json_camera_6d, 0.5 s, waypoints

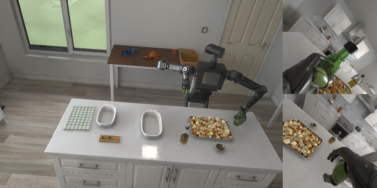R 411 -3 1948, -7 80 59, -4 59 -81, 46, tips 14 16 124, 24 77 126, 6 77 125, -10 41 66, -22 39 59. L 848 221 1893, -94 19 -28, -34 -54 77, 16, tips 15 -33 122, 21 -69 124, 5 -59 124, -12 -64 121, -27 -79 109. Base. Camera 1367, 6 -80 -59
{"right": {"position": [0.411, -0.003, 1.948], "rotation": [0.997, 0.078, 0.009, -0.039, 0.589, -0.807], "gripper": 0.046, "thumb": [0.014, 0.016, 0.124], "index": [0.024, 0.077, 0.126], "middle": [0.006, 0.077, 0.125], "ring": [-0.010, 0.041, 0.066], "little": [-0.022, 0.039, 0.059]}, "left": {"position": [0.848, 0.221, 1.893], "rotation": [0.004, -0.819, -0.573, -0.344, -0.540, 0.768], "gripper": 0.016, "thumb": [0.015, -0.033, 0.122], "index": [0.021, -0.069, 0.124], "middle": [0.005, -0.059, 0.124], "ring": [-0.012, -0.064, 0.121], "little": [-0.027, -0.079, 0.109]}, "base": [0.000, 0.000, 0.000]}

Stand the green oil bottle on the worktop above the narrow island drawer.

{"right": {"position": [0.410, -0.003, 1.949], "rotation": [0.997, 0.078, 0.009, -0.039, 0.589, -0.807], "gripper": 0.046, "thumb": [0.014, 0.016, 0.124], "index": [0.024, 0.077, 0.126], "middle": [0.006, 0.077, 0.125], "ring": [-0.010, 0.041, 0.065], "little": [-0.022, 0.039, 0.059]}, "left": {"position": [0.871, 0.263, 1.908], "rotation": [0.006, -0.819, -0.574, -0.375, -0.534, 0.758], "gripper": 0.001, "thumb": [0.017, -0.056, 0.114], "index": [0.021, -0.060, 0.123], "middle": [0.004, -0.054, 0.122], "ring": [-0.012, -0.060, 0.119], "little": [-0.027, -0.077, 0.109]}, "base": [0.000, 0.000, 0.000]}
